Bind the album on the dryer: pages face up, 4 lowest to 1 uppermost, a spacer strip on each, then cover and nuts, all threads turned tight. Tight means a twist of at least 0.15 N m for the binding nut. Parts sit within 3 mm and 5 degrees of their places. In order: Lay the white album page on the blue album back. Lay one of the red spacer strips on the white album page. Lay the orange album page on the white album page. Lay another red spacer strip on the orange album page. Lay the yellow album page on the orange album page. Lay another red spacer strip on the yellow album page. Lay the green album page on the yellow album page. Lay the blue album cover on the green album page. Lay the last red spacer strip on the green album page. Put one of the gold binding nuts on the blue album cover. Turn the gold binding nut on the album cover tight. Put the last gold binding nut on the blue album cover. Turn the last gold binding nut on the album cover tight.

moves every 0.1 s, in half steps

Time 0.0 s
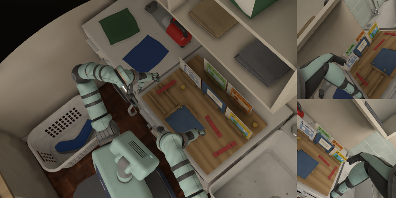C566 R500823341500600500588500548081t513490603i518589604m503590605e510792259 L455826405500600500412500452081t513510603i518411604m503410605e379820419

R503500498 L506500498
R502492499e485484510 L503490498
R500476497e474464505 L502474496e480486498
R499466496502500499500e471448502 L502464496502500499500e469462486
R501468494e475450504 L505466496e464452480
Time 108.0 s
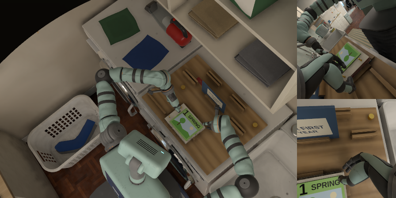C566 R521888375431566530567574492022t512522605i517557606m503556606e553827289 L480888400500600499438501579017t514481591i514440591m506464562e398846424

R512446509535486480500 L500488497
R514442512538484478500
R515442513540484476500
R517444515540486476500 L502502496
R522448518540486476500
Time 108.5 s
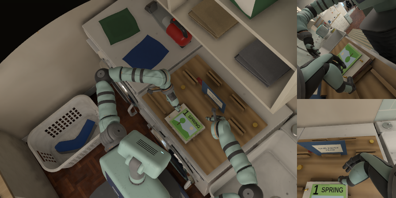C566 R525872380440567544580554526022t512522605i518557606m503557606e555822280 L480887400500600499438501579017t514481591i514440591m506464562e398846424

R527454525540484479500
R531464529540484479500
R534472534540486476500
R536478536538486478500
R534486534535486480500
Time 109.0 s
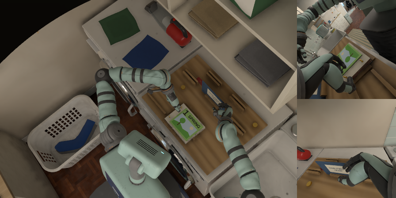C566 R534862390446560559582522553022t512522605i518557606m503557606e557826276 L480887400500600499438501579017t514481591i514440591m506464562e398846424

R531494529530490484500
R526500523526492487500
R518500514518494491500
R511500507511498494500
R505502503506500498500
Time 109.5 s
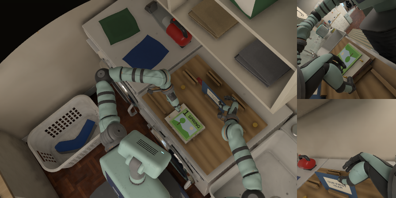C566 R540861396448554567579501561023t512522605i518557606m503557606e559833277 L480887400500600499438500579017t514481591i514440591m506464562e398846424

R503500500504500499500
hold
hold
hold
R502510496
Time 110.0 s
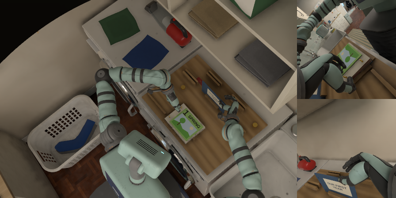C566 R540861397448553568579500561023t512522605i518557606m503557606e559834277 L480887400500600499438501579017t514481591i514440591m506464562e398846424

R502520496500498500500
R501528494
R501532494
R501534494
R499530496t500503500i500496500m500496500
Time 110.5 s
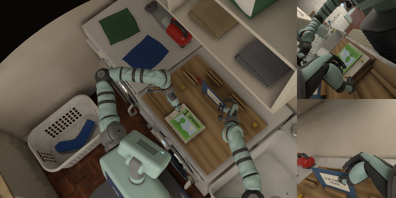C566 R541869396448553567579500562022t512522605i518557606m503557606e560840277 L480887400500600499438501579017t514481591i514440591m506464562e398846424

R499520496t500506500i500493500m500494500
R500510497m500494500
Rt500505500i500493500m500494500
Rt500505500i500493500m500494500
Rt500505500i500493500m500494500
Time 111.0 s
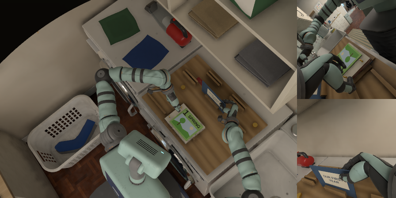C566 R541871397448553567579500562005t513530605i518547606m503547606e560842277 L480887400500600499438501579017t514481591i514440591m506464562e398846424

Rt500505500i500494499m500494499
Rt500505500
Rt501511496i499491497m501496498
Rt503522490i499485493m501494496
R499500496t504529484i498479489m501490494
R499494496t504528485
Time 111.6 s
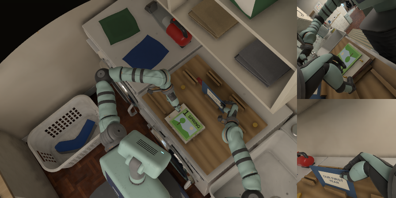C566 R541871397448553567579500562000t512533604i515543605m503544605e560842277 L480887400500600499438501579017t514481591i514440591m506464562e398846424

R499486496t504528485i500479490m501490495
R499474496
R501464494e490462523
R501456492498500504500
R499456488493500508500
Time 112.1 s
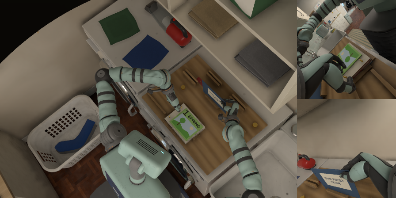C566 R541863396447553567579501561000t513532604i518542606m505543605e559834277 L480887400500600499438501579017t514481591i514440591m506464562e398846424

R497468480487498515500
R497480470483498524500
R496490462478500530500
R493498459474500535500
R491502456472498539500
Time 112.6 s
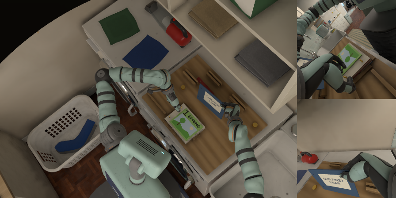C566 R539858388435550557575530559000t513532604i518542605m505544605e558825272 L480887400500600499438501579017t514481591i514440591m506464562e398846424

R493502455472498539500
R493506455471498538500 L506502501500494500500
R493514452471498538500 L512502506502488499500t500502500i500498500
R495522448472498539500 L523506513502476499500
R495528445472498539500 L533508520500466500500t500502500
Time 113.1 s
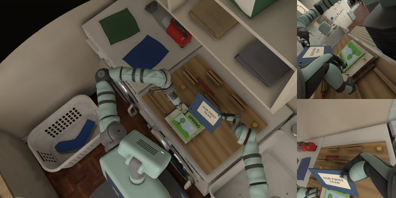C566 R536861376418537545556569546000t513532604i518542605m505544605e560829267 L483887402500600500431501572019t514483591i514438592m506464562e398846424

R497532444471498538500 L541510526500456500500
R498534443473498537500 L546512530500450497500
R498536443473498537500 L548512531502450496500
R498536446473498537500t505529485i498481491 L548512531502448496500
R498540448473500534500 L549512533500448497500
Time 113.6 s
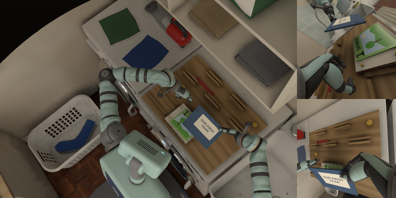C566 R535869361408516536526593526000t513532604i518542605m505544605e562836261 L495891411502600500406502534020t514483591i514438592m506464562e402848425

R499544453476500531500 L549512533500448497500
R501548459480498526500 L548512531502448499500
R502548463484498522500 L548512531503448498500
R501542469486498518500 L548512531502448496500
R502536473488498514500e500512516 L548512531500448497500
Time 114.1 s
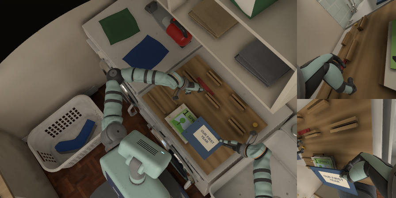C566 R535880351406500534503600508000t513532604i517542605m505544605e562843258 L508894421503600501401504486020t514483591i514438592m506464562e412850426

R501526482492500509500 L546512533502450499500
R500516487495500507500 L543510529503452498500
R501510492 L539510523502456496500
R501506494 L530508519500464497500
R499504496 L521506514502476499500
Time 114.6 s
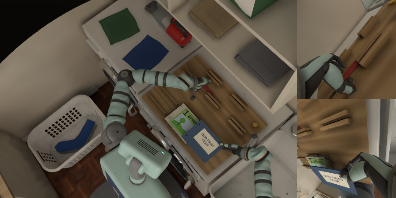C566 R535884348406497534498600504000t513532604i517542605m505544605e562845258 L519897430504600502416505447020t514483591i514438592m506464562e425854425

L512502506502486499500
L507500499502492499500e500498500
L504500499
hold
R500500497500500503500
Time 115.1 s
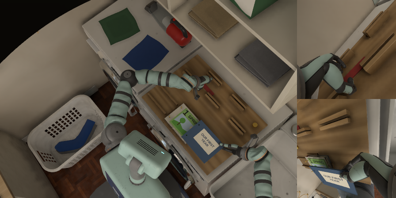C566 R535884348406497534498600504000t513532604i517542605m505544605e562845258 L521897432505600503420506441020t514483591i514438592m506464562e428853424

hold
hold
hold
hold
L499500496
L498500494
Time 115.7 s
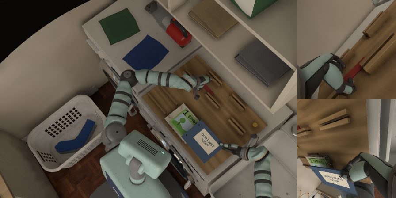C566 R535884348406496534497600503000t513532604i517542605m505544605e562845258 L521897432505600503420506441020t514483591i514438592m506464562e428853424

hold
hold
hold
L500504497
L500508497
Rt505530484i498482491 L500512497
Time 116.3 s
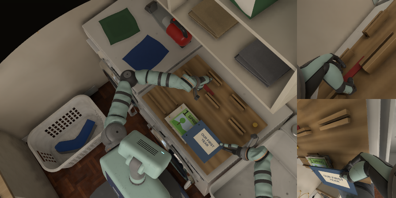C566 R535884348406496534497600503000t513532604i517542605m505544605e562845258 L521898431505600503420506441020t514483591i514438592m506464562e428854424

L499516496501498502500
L499516496
L502516496
L502512496
L499506496t500497500i500503500
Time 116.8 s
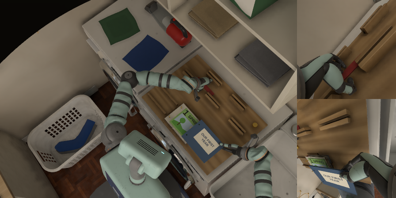C566 R535884348406496534497600503000t513532604i518542606m505544605e562845258 L521902432504600504420506440020t514483591i514438592m506464562e428856424

Lt500495500i500505500
R500502497 L500504497t501495500
Li501505500
Li501505500
Li501505500
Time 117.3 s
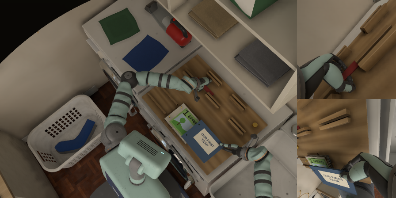C566 R535884348406496534497600503000t513532604i518542606m505544605e562845258 L521902431504600504420506440013t514480590i515444592m506464562e428856424

Lt500497500i500505500
Lt500496500i499500500
hold
Lt500499500i500501499
Li501504499m500500499
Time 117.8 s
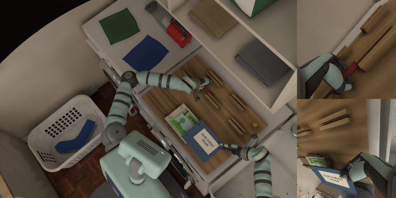C566 R535884348406496534497600503000t513532604i518542606m505544605e562845258 L521902432504600504420506440009t514477590i515446592m506464562e428856424

Lt500498499i501506498m500500498
Rt506530484i497483492 Lm500500497
Lm500500497
Lt501497499i501506498m500500497
Lt501496499m500500497
hold
Lm500500497
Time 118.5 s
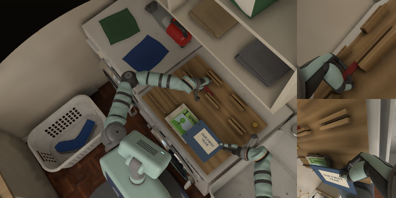C566 R535884348406496534497600503000t514532604i519542606m505544605e562845258 L521902432504600504420506440009t514477590i515446592m506464557e428856424

Ri496484492
hold
Lm500499498
hold
hold
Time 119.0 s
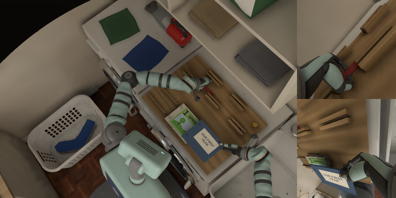C566 R535884348406496534497600503000t514532604i519543606m505544605e562845258 L521902432504600504420506440010t514477590i515446592m506463554e428856424

L500502497
L502498496
L503490498498500501500
L503478498
L502466499498500501500
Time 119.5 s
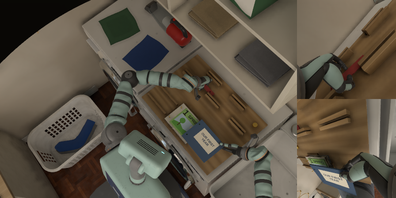C566 R535884348406496534497600503000t514532604i519543606m505544605e562845258 L522899432504600503420505440010t515477591i515447592m506462553e429855424

L500460497498500504500
L499456496497502505500
L498456494497504505500
L493462488498510504500
L482470481500520503500
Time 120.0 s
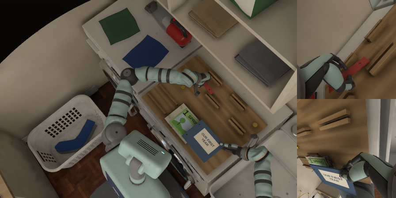C566 R535884348406496534497600503000t514532604i519543606m505544605e562845258 L520888431500600501416500445010t515477591i515447592m506462553e429848424

L472478471498530501500
L466486466498536501500t499495498m500500499
L463490463500540500500
L464492460500542500500
L464494460498544501500
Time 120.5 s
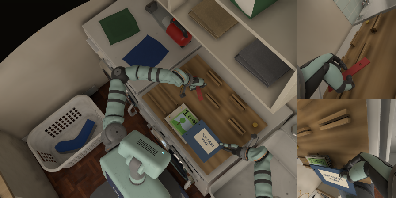C566 R535884348406496534497600503000t514532604i519543606m505544605e562845258 L511884422500600501402500478010t514477591i515447592m506463553e418846426

L462496461498544501500
L461498460498542501500
L461500460498542501500
L464502460498544501500
L464502460500544500500
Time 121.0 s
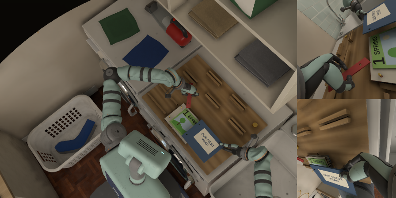C566 R535884348406496534497600503000t514532604i519543606m505544605e562845258 L500883412500600501402500519010t514477591i515447592m506463553e408846426

L462502458500542500500
L461502460498542501500
L462506461498544501500
L464508460498544501500
L464510460500542503500
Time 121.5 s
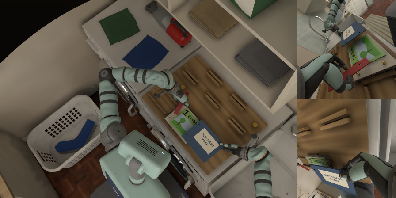C566 R535884348406496534497600503000t514532604i519543606m505544605e562845258 L489884402500600501417500556010t514477591i515447592m506463553e402847425

L464510460500542503500
L468508466498538501500
L475508471498530501500
L483506478500520500500
L489504486500514500500
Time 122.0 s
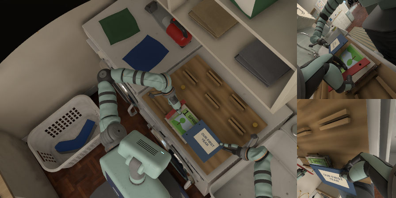C566 R535884348406496534497600503000t514532604i519543606m505544605e562845258 L482886395501600501436500577010t514477591i515447592m506463553e400848425

L494502492
Rt505530483 L498502494500504503500
hold
Lt501495497
hold
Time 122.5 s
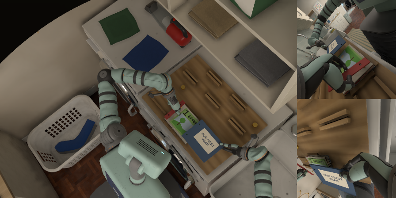C566 R535884348406496534497600503000t515533604i520543606m505544605e562845258 L481887395500600500438499579009t514477591i515447592m506463553e400848425

hold
hold
hold
L503500495
hold
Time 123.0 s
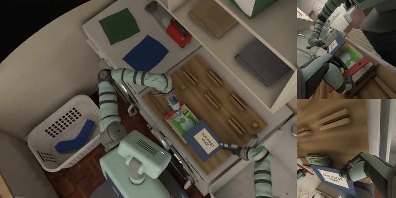C566 R535884348406496534497600503000t515533604i520543606m505544605e562845258 L482886395499600500438499579009t515477591i515447592m506463553e400848425

L502502496
hold
hold
hold
L502502496497500502500
L502504496494502505500
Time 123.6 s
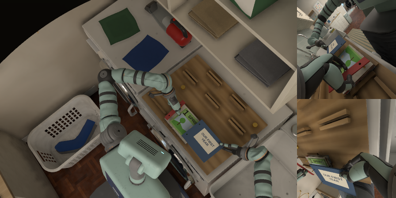C566 R535884348406496534497600503000t515533604i520543606m505544605e562845258 L482887395499600499438500579009t515477591i515447592m506463553e401849425

L503506498491502507500
L503506498490502510500
L503506498490502510500
L502508496490502510500
L500508497490502510500
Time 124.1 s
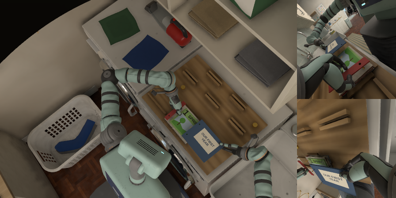C566 R535884348406496534497600503000t515533604i520543606m505544605e562845258 L482889395490599490440502580009t515477591i515447592m506463553e404851425

L502506499489502509500
L503506498491502507500
L502506496493500508500
L500504497497500505500
hold
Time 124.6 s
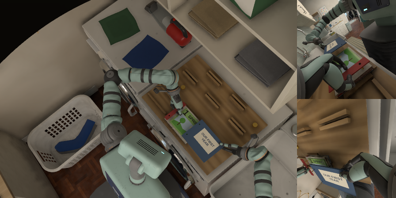C566 R535884348406496534497600503000t515533604i520543606m505544605e562845258 L482890395483597482441504580009t515477591i515447592m506463553e407852425

hold
L500500497500500500500
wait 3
L501502494
L501502494498500501500
L500502497
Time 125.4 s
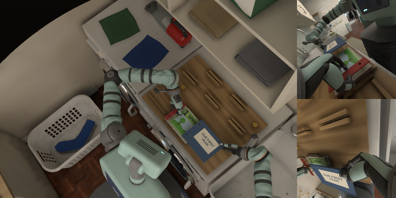C566 R535884348406496534497600503000t515533604i520543606m505544605e562845258 L482890395483597481441505580009t515477591i515447592m506463553e407853425

L500502497
L500504497
L500506497
L500508497
L500508497
